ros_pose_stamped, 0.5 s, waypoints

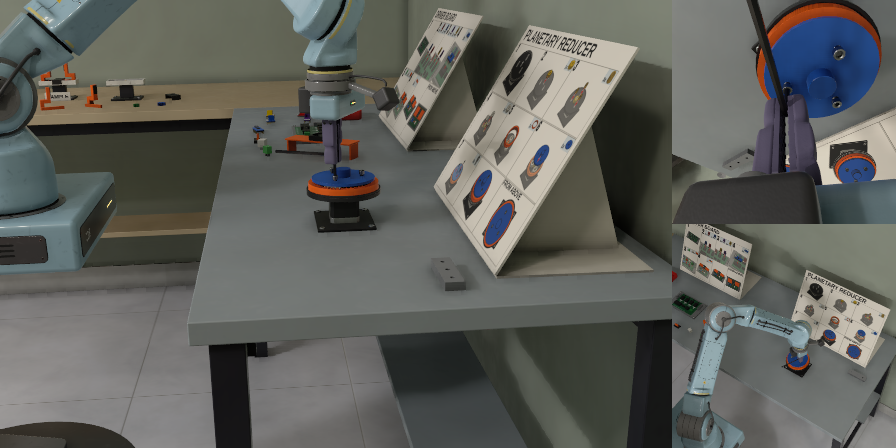R 556 -145 107, 1 1 -100, 48 88 1, 3. Camera 469 -1267 349, 8 95 -29, 100 -9 -2
pose: {position: {x: 0.5558, y: -0.1450, z: 0.1069}, orientation: {x: 0.245, y: 0.969, z: 0.004, w: 0.002}}
gripper: {position: 0.0035}

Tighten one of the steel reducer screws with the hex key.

pose: {position: {x: 0.5555, y: -0.1455, z: 0.1059}, orientation: {x: 0.349, y: 0.937, z: 0.000, w: 0.001}}
gripper: {position: 0.0000}
